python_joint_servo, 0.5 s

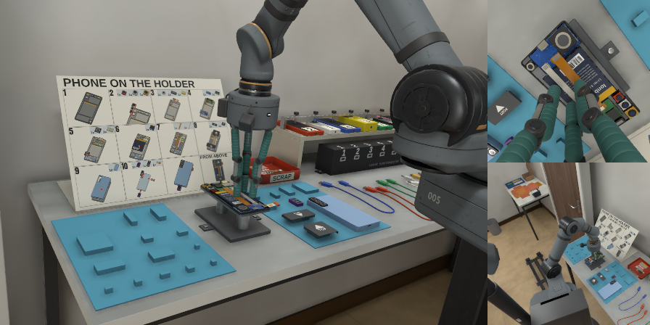R joints -3 71 35 108 -11 43 -5, 352 -324 76, 0 0 -100, 96 27 0, 22. Torso joints 745. Base. Camera 647 439 390, -34 -89 -30, -94 32 10
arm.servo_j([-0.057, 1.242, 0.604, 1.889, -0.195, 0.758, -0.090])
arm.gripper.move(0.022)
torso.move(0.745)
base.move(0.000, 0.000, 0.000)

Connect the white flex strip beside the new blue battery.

arm.servo_j([-0.057, 1.240, 0.601, 1.889, -0.206, 0.762, -0.079])
arm.gripper.move(0.018)
base.move(0.000, 0.000, -0.001)
